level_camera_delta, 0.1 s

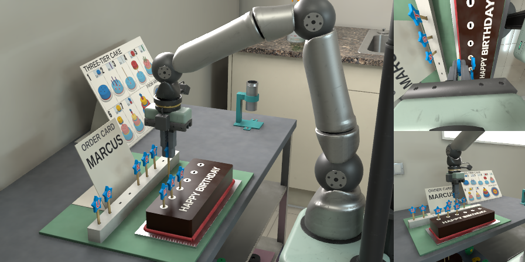R -71 651 1410, 0 100 0, 93 0 -36, 7. Camera 1688, 0 39 92, 100 0 0

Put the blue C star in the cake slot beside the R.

R535505513500500499501
